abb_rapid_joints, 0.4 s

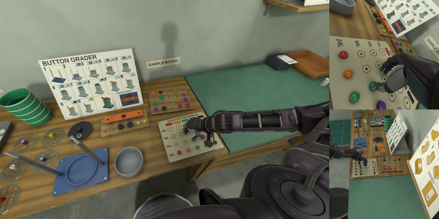R joints 69 83 -109 128 33 -30 43, 358 -244 31, 0 0 -100, 87 50 0, 30, tips 13 17 105, 20 59 105, 5 60 106, -8 34 56, -18 33 50. Torso joints 667. Base. Head -20 51. Camera 119 -28 583, 59 -21 -78, -34 -94 0
MoveAbsJ [68.8,82.8,-108.7,127.6,33.1,-29.6,43.2], vmax, fine, tool0;
g_MoveTo 29.7;
Set_thumb [12.8,17.1,104.8];
Set_index [20.3,59.3,105.2];
Set_middle [5.4,59.5,105.6];
Set_ring [-8.1,33.6,55.6];
Set_little [-18.0,32.8,50.2];
Set_torso [667.1];
Set_base [0.0,0.0,0.0];
Set_head [-20.1,50.9];

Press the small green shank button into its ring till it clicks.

MoveAbsJ [73.3,83.4,-112.7,128.2,34.2,-29.7,42.7], vmax, fine, tool0;
g_MoveTo 25.9;
Set_thumb [12.3,21.0,104.6];
Set_index [20.3,60.1,105.4];
Set_middle [5.4,59.5,104.7];
Set_ring [-8.1,33.5,55.6];
Set_little [-17.8,32.8,50.2];
Set_torso [665.9];
Set_head [-19.9,51.0];
